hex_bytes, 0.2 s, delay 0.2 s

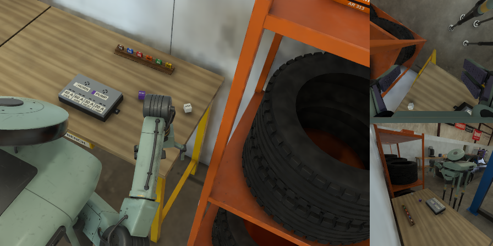R 15 1011 612, 8 100 -6, -99 7 -11, 120. Base. Camera 1234, 7 80 60, 100 -9 0

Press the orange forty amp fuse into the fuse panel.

8008008008008008000019389407EC
